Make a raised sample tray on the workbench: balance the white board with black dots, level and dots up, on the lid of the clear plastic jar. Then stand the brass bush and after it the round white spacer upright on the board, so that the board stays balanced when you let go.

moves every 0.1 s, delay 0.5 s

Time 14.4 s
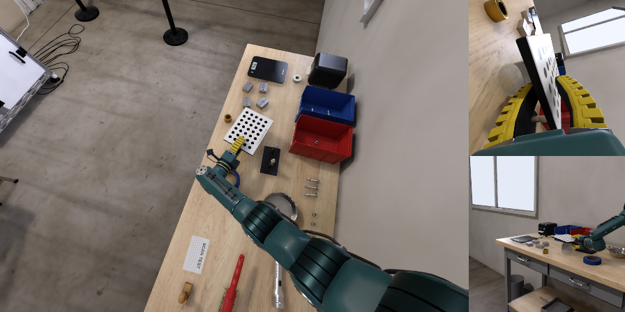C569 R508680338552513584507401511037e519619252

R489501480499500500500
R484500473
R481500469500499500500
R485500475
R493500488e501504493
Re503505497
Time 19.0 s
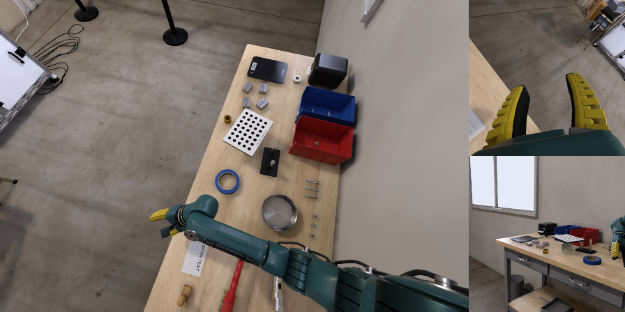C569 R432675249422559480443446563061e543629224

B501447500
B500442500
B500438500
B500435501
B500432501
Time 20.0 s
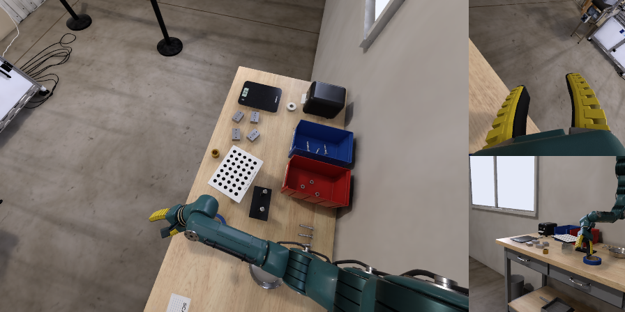C569 R434675257422559481444446563061e544629230

B500431500
B500433500
B500436501
B500439501
B500443500
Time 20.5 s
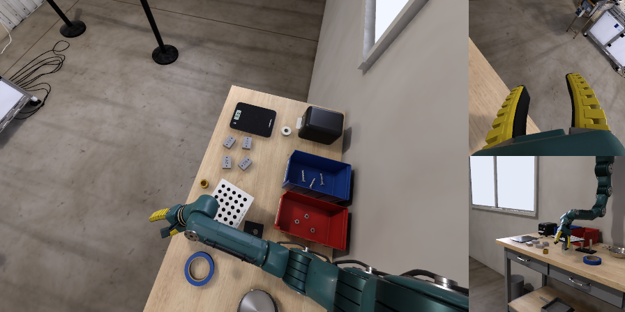C569 R436672256422559480443446563061e547626231

B500447500
B500452500
B500458500
B500464500
B500470501
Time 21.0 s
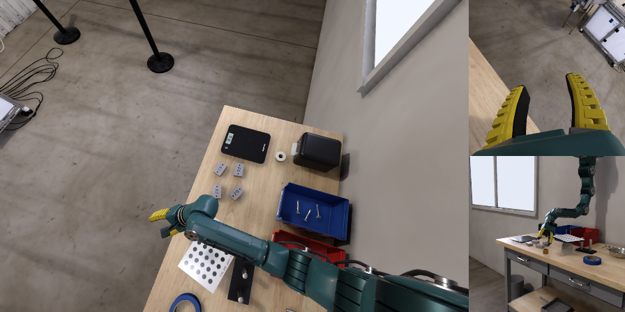C569 R433671256422559480444446563061e543625229

B499477501
B499484500
B501490500
hold
hold
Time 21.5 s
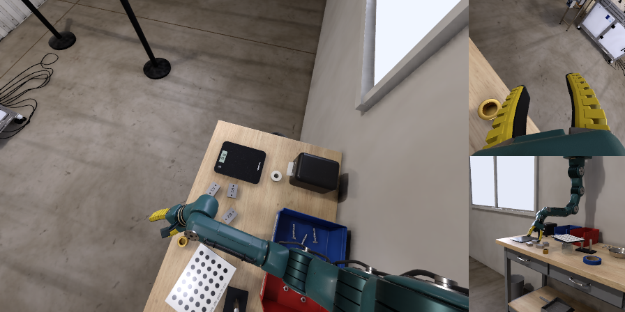C569 R435675254422559480443446563061e545629228

hold
hold
hold
R502501494499498496500
R505502488498496490500
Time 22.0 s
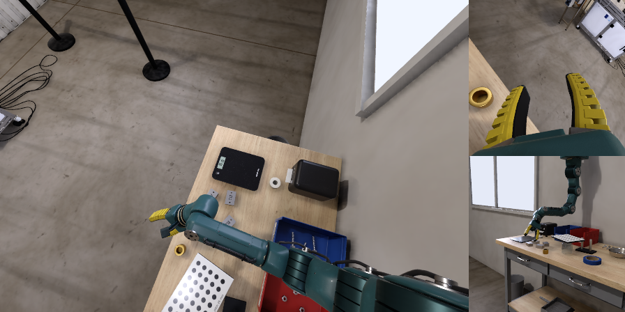C569 R431674250422559481444446563061e541628223

R508504482498494484500
R512506478497492480500
R516508477498493477500
R520509480499494475500
R523510482501495475500
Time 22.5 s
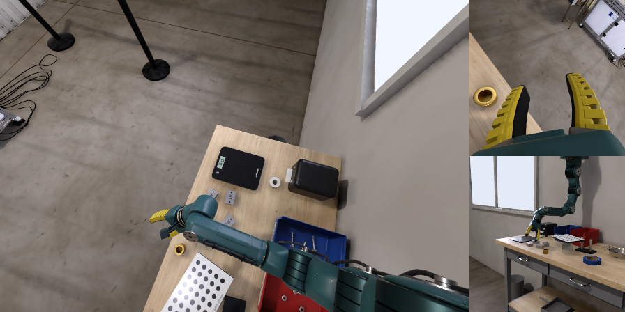C569 R432675248426564478439451563061e540628223

R523511485502497476500
R519510487502498480500
R513507492502499486500
R507504496501500493500
hold
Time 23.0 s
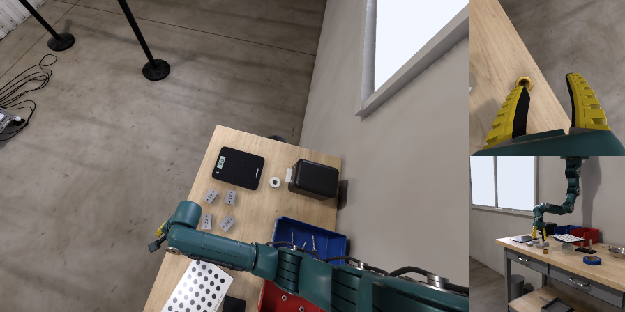C569 R441679237461587470418483555061e533626224

hold
hold
hold
hold
R500501499
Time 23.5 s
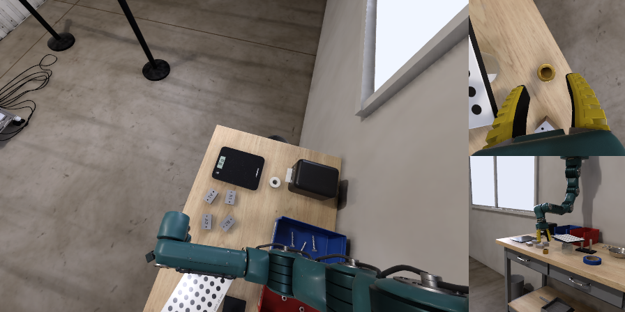C569 R447682233481594471416500554061e529625224

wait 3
R499506497
R498512495500500499500
R496519494
R494524493
R495524492
R496521493
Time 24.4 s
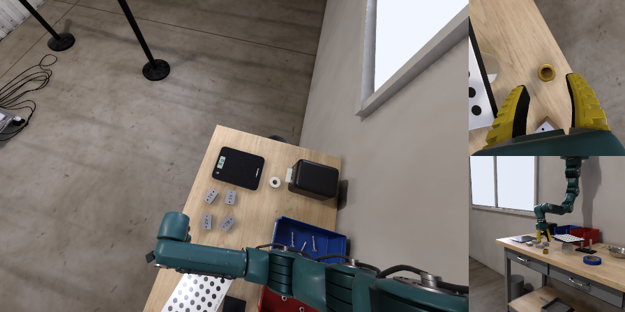C569 R447683232481594471416500554061e529625223

R497517495
R498514496
R499510497
R499505498
R499502500
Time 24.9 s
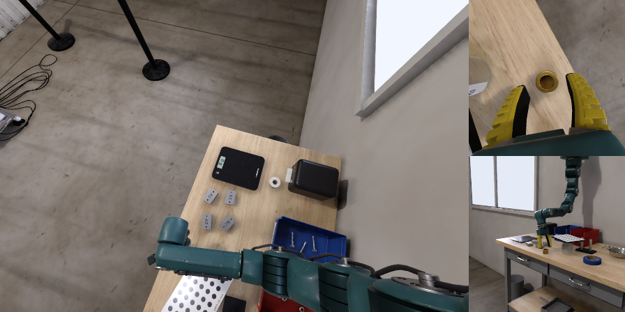C569 R445694228482594471416501554061e525625223

R500501500
R500500500
hold
R500500500500500500465
hold
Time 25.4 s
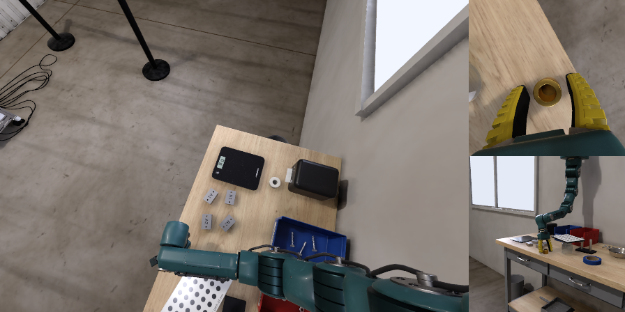C569 R444700227482594471416500554061e524625223

R500500500
hold
hold
hold
R500500500
R500497500
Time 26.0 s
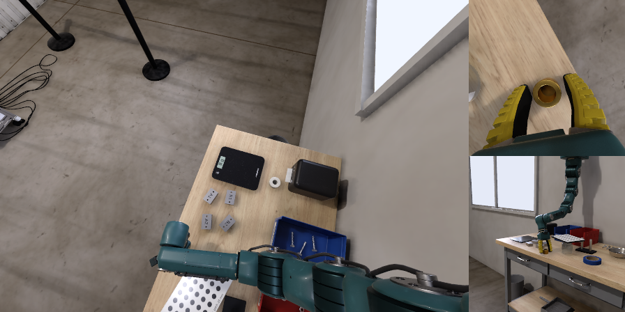C569 R444700227482594471416500554042e524625223

R500493501
R501483503500500501500
R502473506
R505466508
R504464509
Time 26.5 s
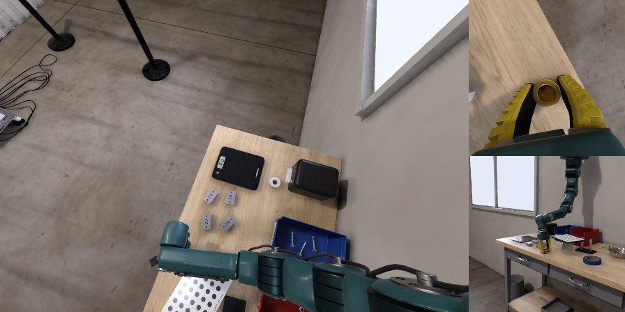C569 R444700227482594471416501554035e524625223

R504471507
R502479504
R501489502
hold
hold
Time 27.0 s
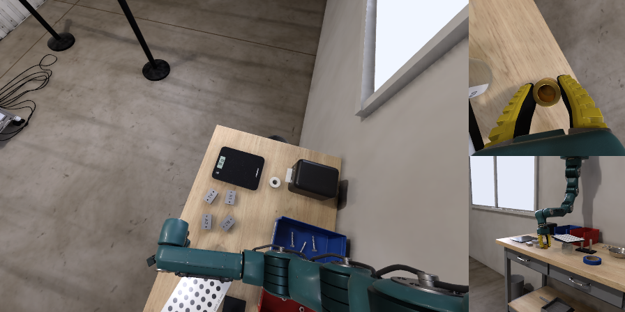C569 R446687230481594472416499554035e528625223

R499491496
R498482491
R498474481500499500500
R500471471
R504474464
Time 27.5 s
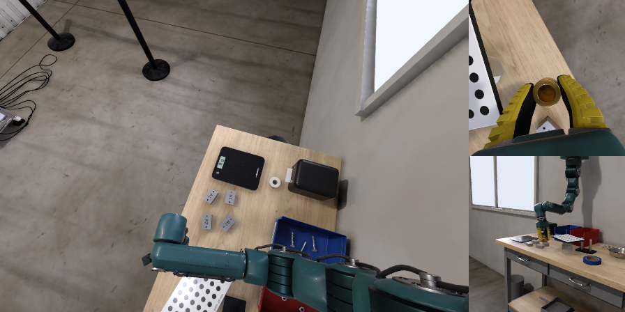C569 R447680231481594471416500554035e529624223

R509481461
R517489460
R523495462
R531501468
R535504475
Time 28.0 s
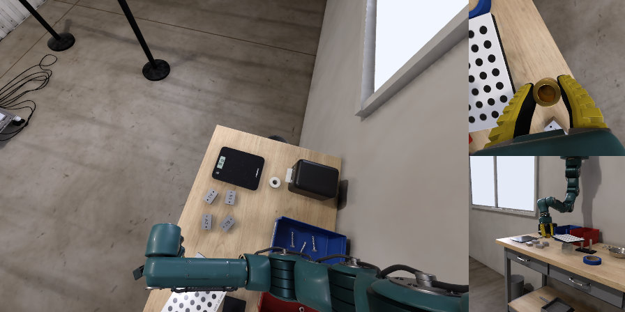C569 R446668221481594472416499554035e531623221

R532504484
R522503491
R511502496
hold
hold
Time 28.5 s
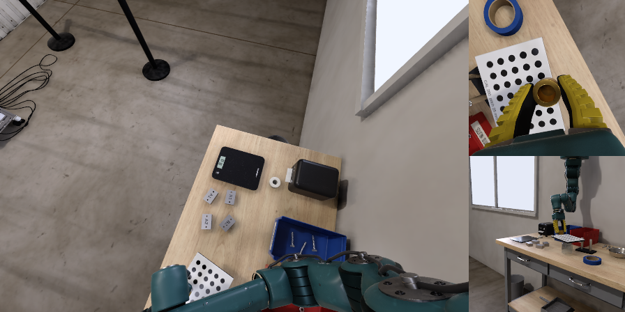C569 R458664201481594472416499554035e545624220

hold
R500504500
R499509500
R499511500
R499510500500501500500
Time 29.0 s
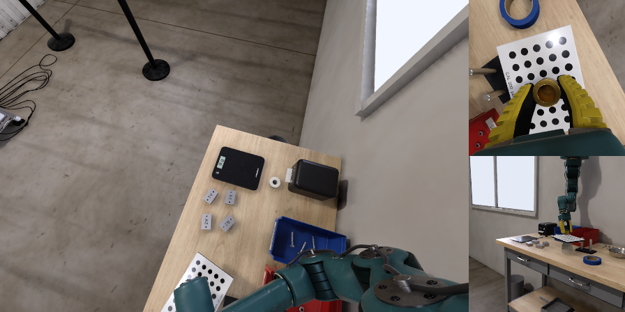C569 R467666198482594471415500553035e551624222

R500507500
R500504500
R500502500
R500501500500500500528
hold
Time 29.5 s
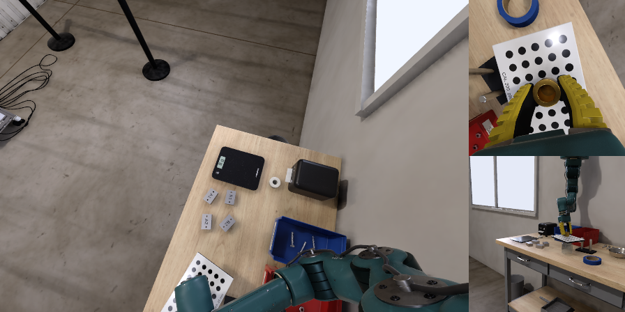C569 R466670198482594471416500553035e551625222

R500500500
hold
hold
hold
hold
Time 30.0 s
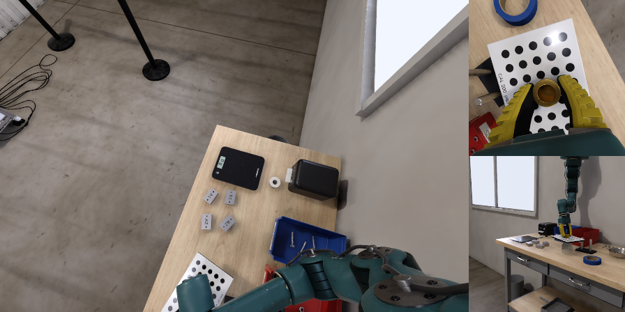C569 R466672198482594471416500554042e551625222

hold
R501495501
R502489503
R503479505
R503471507
R501469512501501500500
R496472518503504499508
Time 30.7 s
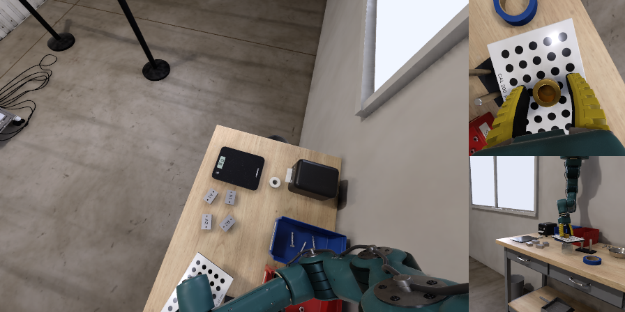C569 R466671198482594471416500554061e551625222

R486486528505509498500
R478501537508513498500
R479510544510515497500
R484514548510516496500
R491515551510516495500
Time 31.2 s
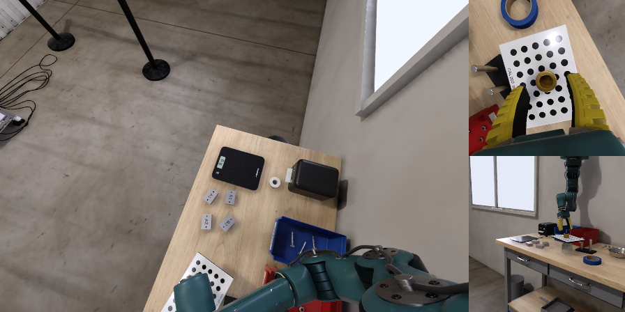C569 R467658202481594472417499555061e550623222

R499516551510515494500
R508516550508514493500
R515516549507513493500
R521515547506511493500
R526515545505510493500
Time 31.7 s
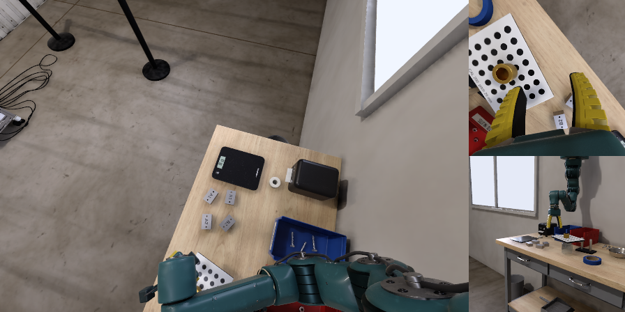C569 R458660225482598491433494574069e540623220

R531514542505509493500
R534514539504509493500
R538513537503508493500
R540512535502507493500
R542512533501506494500
